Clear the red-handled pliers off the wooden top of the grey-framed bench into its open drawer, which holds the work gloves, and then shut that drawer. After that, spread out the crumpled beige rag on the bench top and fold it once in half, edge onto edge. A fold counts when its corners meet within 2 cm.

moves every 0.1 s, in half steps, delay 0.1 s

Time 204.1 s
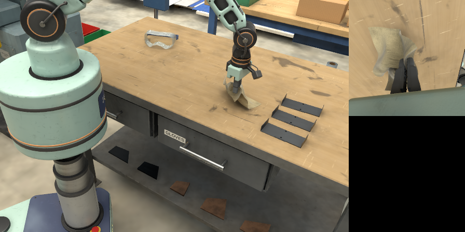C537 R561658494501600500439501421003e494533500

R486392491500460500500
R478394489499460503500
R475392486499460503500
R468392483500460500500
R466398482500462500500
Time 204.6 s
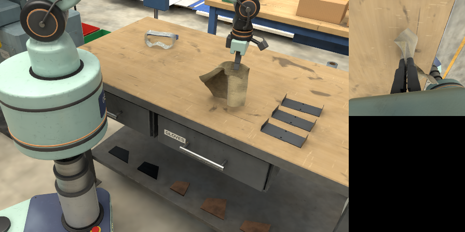C537 R557632492500600500468500405003e483516495

R468416483500468500500
R477436487501476502500
R488464490501486502500
hold
hold
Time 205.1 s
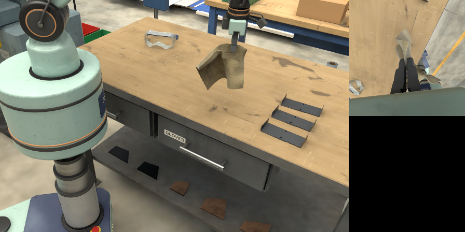C537 R551617488500600501488501401003e472505490

hold
hold
hold
hold
R498498501
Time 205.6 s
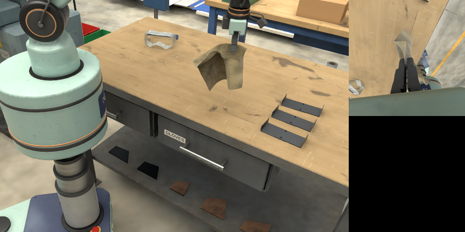C537 R552617488500600501488501401003e472505490

hold
hold
hold
hold
hold
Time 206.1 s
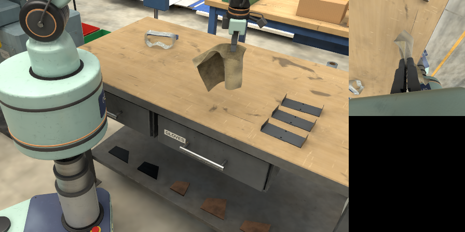C537 R551617488500600501488501401003e472505490

hold
hold
hold
hold
hold
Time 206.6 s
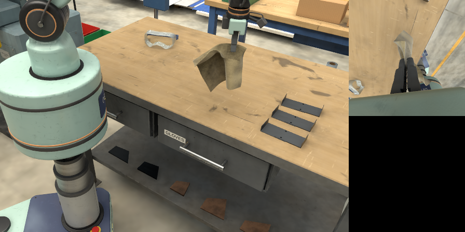C537 R551617488500600501488501401003e472505490

hold
hold
hold
hold
hold
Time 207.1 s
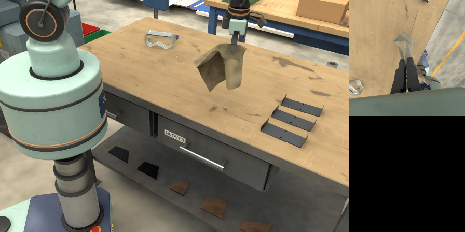C537 R552617489500600501488501401003e472505490

hold
hold
R501500502
hold
hold
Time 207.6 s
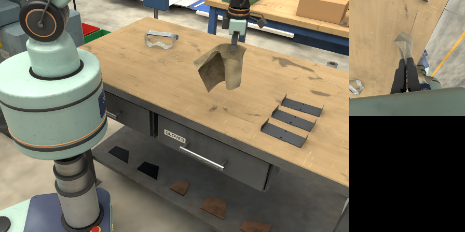C537 R551617488500600501488501401003e472505490

hold
R500500500
hold
R499500498
hold
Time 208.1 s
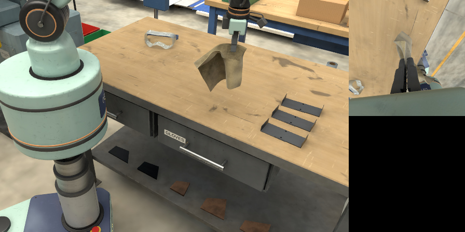C537 R552617489500600501488501401003e472505490

hold
hold
hold
hold
hold
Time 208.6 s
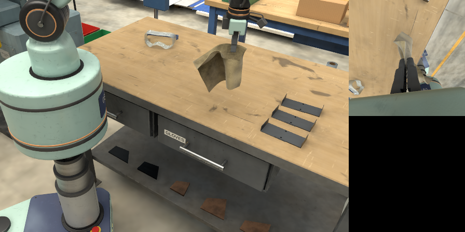C537 R552617488500600501488501401003e472505490

hold
hold
hold
hold
hold
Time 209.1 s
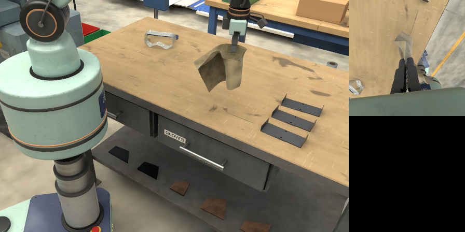C537 R552617489500600501488501401003e472505490

R500498500
R502500499
hold
hold
hold
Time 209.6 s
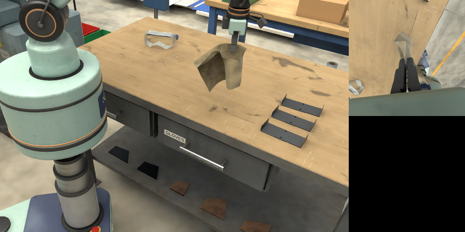C537 R552617488500600501488501401003e472505490

hold
hold
hold
R498498501
hold
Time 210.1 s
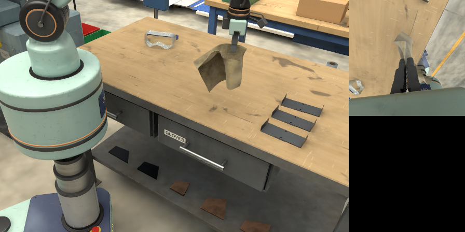C537 R552617488500600501488501401003e472505490

hold
hold
hold
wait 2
R499522503
R497548508
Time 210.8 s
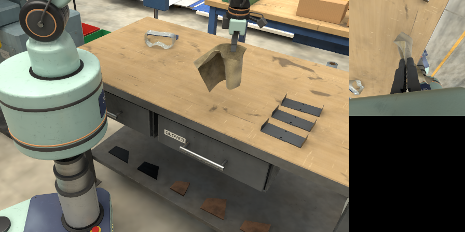C537 R552617488500600501488501401003e472505490

R497578524
R495594541
R491600561
R487596575
R487590583
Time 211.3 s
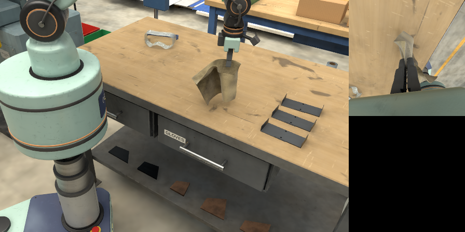C537 R550636497500600501488501401003e479512494

R487586588
R488582592
R488578597
R485572601
R483570601
